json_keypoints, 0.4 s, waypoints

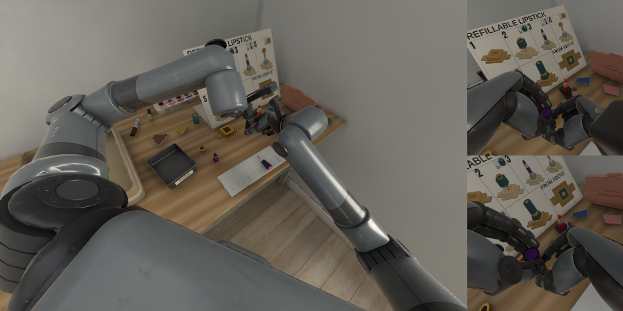R 518 124 94, -16 76 -63, 97 1 -23, 6, tips 16 31 123, 25 61 125, 6 45 64, -14 43 57. L 516 128 146, 29 -33 -90, -79 -61 -3, 16, tips 17 -30 124, 25 -63 124, 6 -63 125, -13 -40 66. Base. Head 22 54. Camera 118 26 491, 55 22 -81, 37 -93 0
{"right": {"points": [536.9, 32.8, 170.6, 505.8, 123.5, 97.4, 530.7, 123.8, 91.6], "thumb": [16.4, 30.7, 123.1], "index": [24.7, 60.7, 124.6], "middle": [5.6, 44.9, 63.8], "ring": [-13.6, 43.0, 56.6]}, "left": {"points": [481.7, 167.2, 253.4, 502.2, 116.7, 145.0, 530.7, 138.9, 146.1], "thumb": [17.3, -30.2, 123.5], "index": [25.0, -63.1, 123.9], "middle": [5.6, -62.7, 124.8], "ring": [-13.1, -40.3, 65.9]}, "base": [0.0, 0.0, 0.000], "head": [0.377, 0.943]}

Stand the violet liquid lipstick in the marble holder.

{"right": {"points": [588.9, 62.6, 169.5, 513.7, 120.8, 95.6, 529.6, 132.0, 90.9], "thumb": [19.8, 44.4, 119.2], "index": [23.8, 47.9, 119.6], "middle": [5.6, 44.3, 64.4], "ring": [-13.5, 43.1, 56.6]}, "left": {"points": [510.0, 180.0, 252.1, 505.5, 127.6, 143.8, 525.5, 128.7, 144.3], "thumb": [19.2, -48.5, 117.7], "index": [24.0, -54.5, 121.9], "middle": [5.6, -51.7, 120.8], "ring": [-13.2, -40.3, 61.8]}, "head": [0.378, 0.943]}
